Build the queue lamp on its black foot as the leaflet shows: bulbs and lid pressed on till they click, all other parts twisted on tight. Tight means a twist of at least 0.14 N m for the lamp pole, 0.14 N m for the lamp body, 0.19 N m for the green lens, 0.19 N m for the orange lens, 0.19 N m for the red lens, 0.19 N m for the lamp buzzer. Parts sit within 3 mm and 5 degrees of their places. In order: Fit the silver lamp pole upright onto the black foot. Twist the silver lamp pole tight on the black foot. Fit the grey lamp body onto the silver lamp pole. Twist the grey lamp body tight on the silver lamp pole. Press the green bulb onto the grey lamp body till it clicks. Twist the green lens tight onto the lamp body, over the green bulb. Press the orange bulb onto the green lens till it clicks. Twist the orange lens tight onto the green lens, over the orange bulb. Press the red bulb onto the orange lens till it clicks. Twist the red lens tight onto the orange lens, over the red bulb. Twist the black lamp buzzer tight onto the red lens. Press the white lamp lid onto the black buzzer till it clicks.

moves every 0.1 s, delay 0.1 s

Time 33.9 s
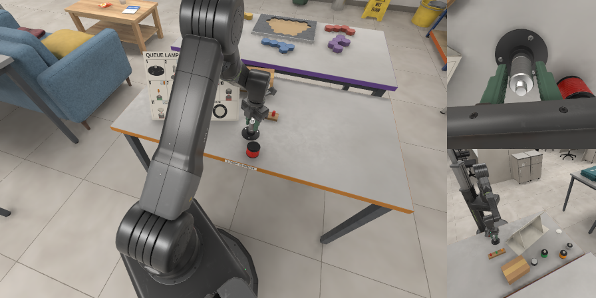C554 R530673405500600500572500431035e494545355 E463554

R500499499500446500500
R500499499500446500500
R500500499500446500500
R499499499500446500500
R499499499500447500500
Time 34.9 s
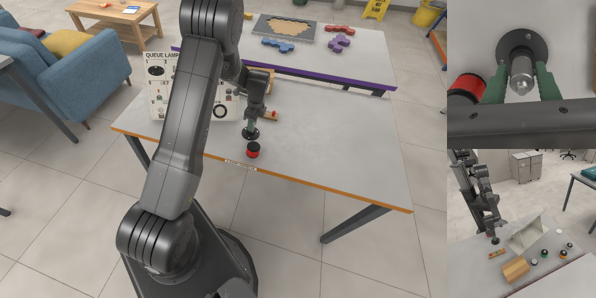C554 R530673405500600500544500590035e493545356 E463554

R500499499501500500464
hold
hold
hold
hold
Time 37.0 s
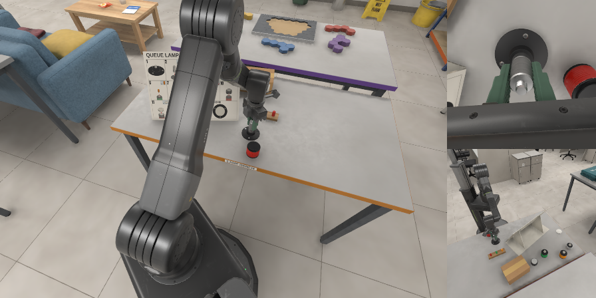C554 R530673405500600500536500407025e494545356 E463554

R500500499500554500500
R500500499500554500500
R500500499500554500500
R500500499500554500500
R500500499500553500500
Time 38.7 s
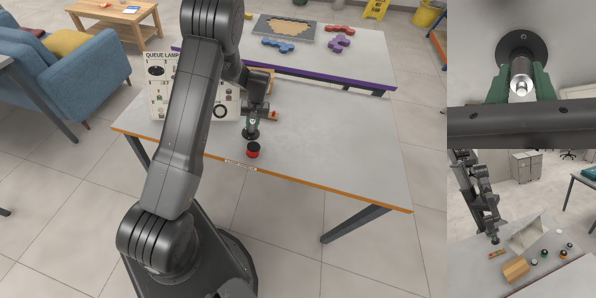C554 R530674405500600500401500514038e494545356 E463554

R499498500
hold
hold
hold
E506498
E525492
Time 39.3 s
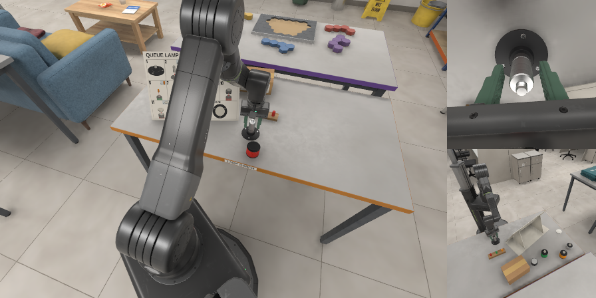C554 R530674405500600500401500515044e494545356 E463554

E554483
E586474
E615465
E638458
E653453
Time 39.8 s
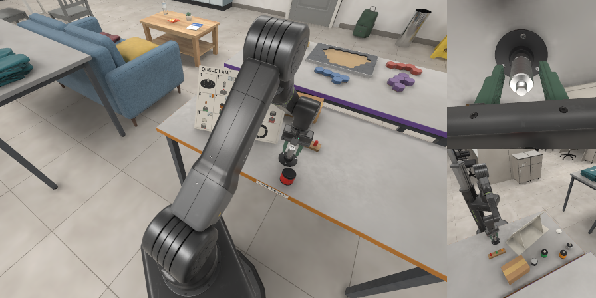C549 R582675386500600500411500545044e532547350 E481549

E658451
E654452
E640457
E617464
E587473
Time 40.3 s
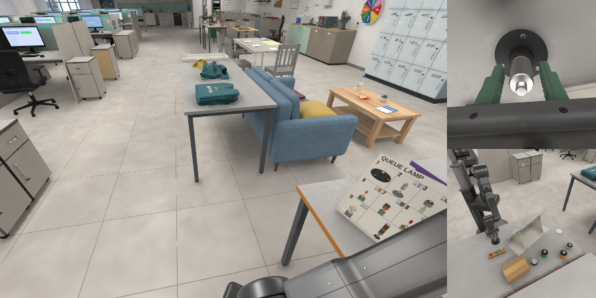C534 R668680274500600500472500596044e608552286 E528534

E553484
hold
hold
hold
hold
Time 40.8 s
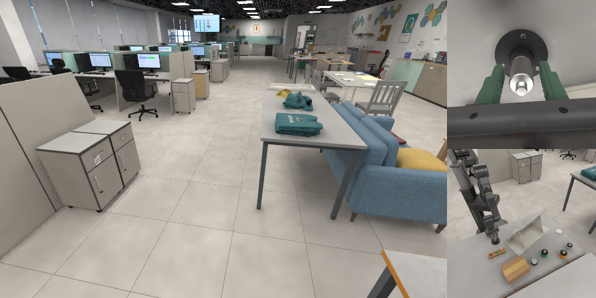C529 R674682220500600500502500600044e620554249 E546529

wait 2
E499500
E487502
E463506
E431512
E400519
E373524
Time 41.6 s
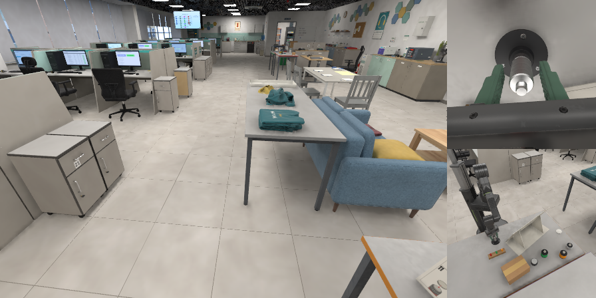C530 R674682241500600500490500599044e617554264 E539530

E355527
E346529
E348528
E359526
E381522
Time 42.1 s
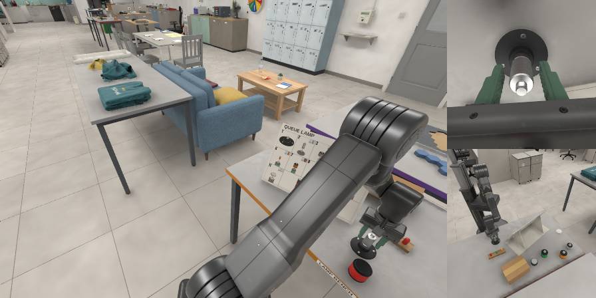C538 R618679358500600500425500566044e561551336 E496538

E411517
E446510
hold
hold
hold
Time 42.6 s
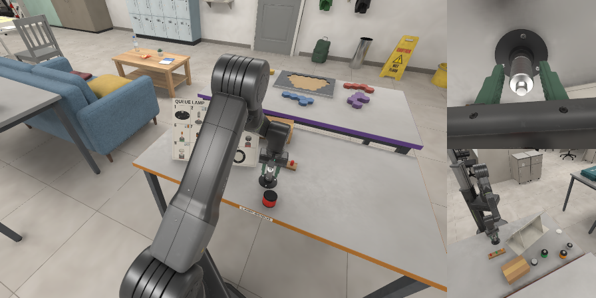C543 R548677399500600500403500525044e506549353 E469543

hold
hold
hold
R500488500503499499500
R500474501507498498540
R500460501508498498540
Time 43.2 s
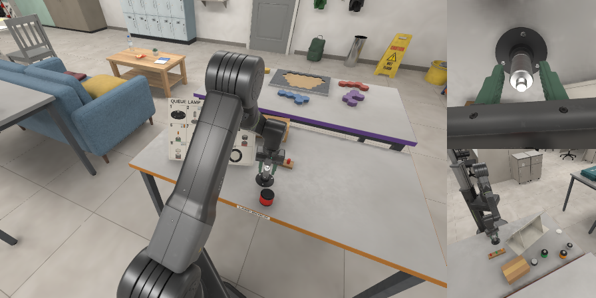C543 R546674399501600503403500523044e505548352 E469543

R500452502508497498540
R501448508508497498540
R502448514507498499540
R504449520507498499540
R505451525508497499540
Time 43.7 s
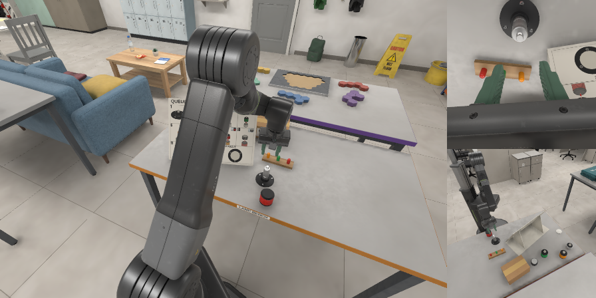C543 R547648405503598517402500519045e499534339 E469543

R505453529508497499531
R505455531508498499500
R505456533508498499500
R506457534508497498500
R506457535508497499500
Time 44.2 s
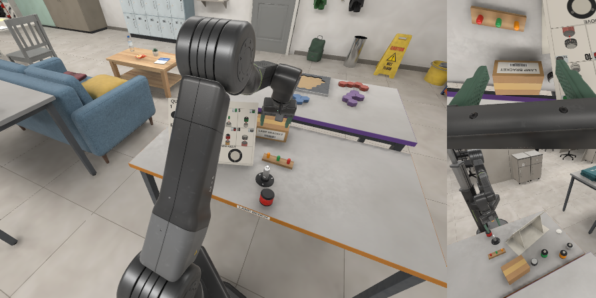C543 R550623421504595532401500514086e496530335 E469543

R505457534508498499500
R506457534508498499500
R505456534508497499500
R506457535508497499500
R506459534509498499500
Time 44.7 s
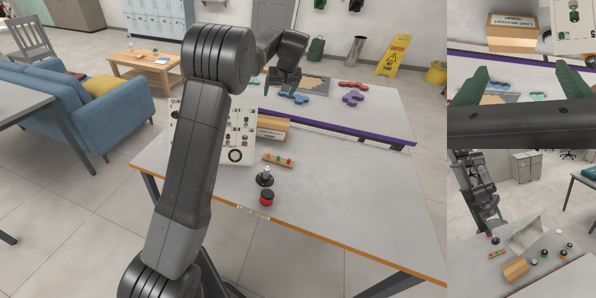C543 R554600440504589545400500509086e497533338 E469543

R505464532509498500500
R504470528508498500500
R504483522508497499500
R502493515508498499500
R501498506505499500500
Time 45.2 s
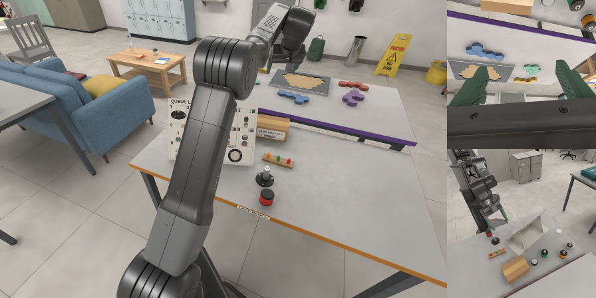C543 R556586456503582558400500505086e500539345 E469543

R500498501
R500499499501500500500
hold
hold
hold
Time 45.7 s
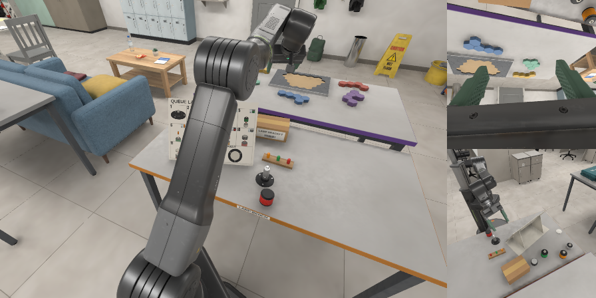C543 R557586457502580560400500504086e501539346 E469543

R500495498e501496501
R500487498e501489501
R499479498e501482501
R499474499e500480501
R499473499e501480501
R500476499e501481501
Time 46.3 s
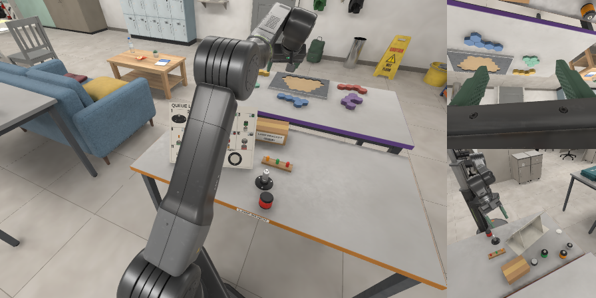C543 R557585457502580560400500504086e500539345 E469543

R500477499e501481501
R499479498e501480501
R499481498e500480500
R499485499e501480501
hold
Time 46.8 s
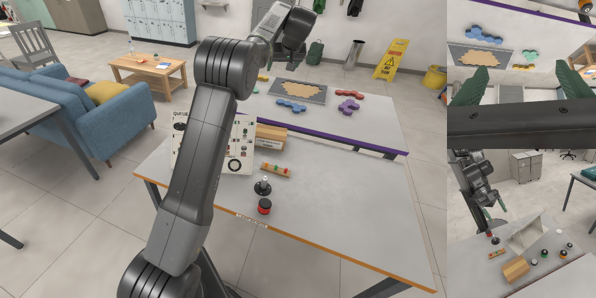C543 R556584457502580560400500504086e500539345 E469543

hold
hold
hold
hold
hold
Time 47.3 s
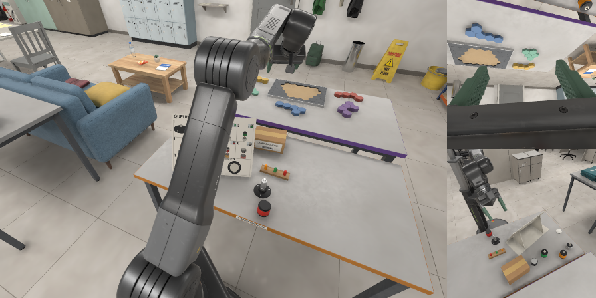C543 R556586457502580560400500504086e500539346 E469543

B505501494
B514504484
R499499499 B525507472
B534509462
B542511452
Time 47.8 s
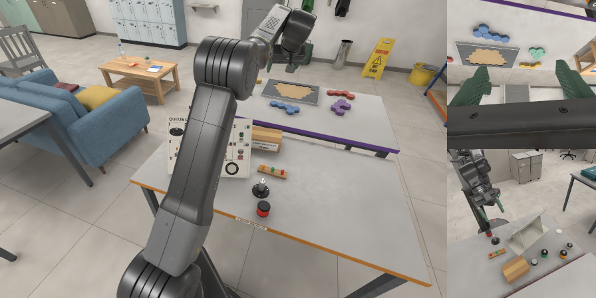C543 R556586457502580560400500504086e500539345 E468543

B550513443
B557514436
B561514431
B564514427
B566515425
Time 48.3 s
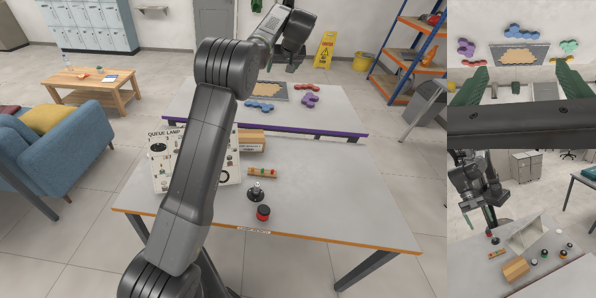C543 R557586457502580560400500504086e501539344 E469543

B567515425
B565515426
B562514429
B557513435
B551512442
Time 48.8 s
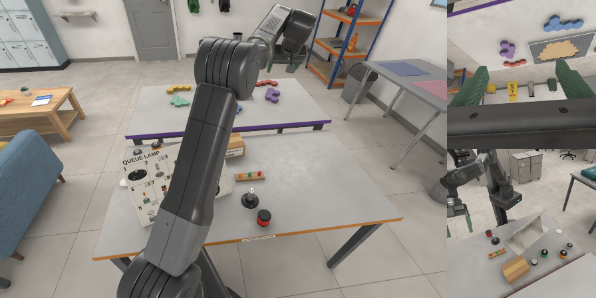C543 R557586457502580560400500504086e501540344 E469543

B544511450
B535509459
B526507470
B516505481
hold
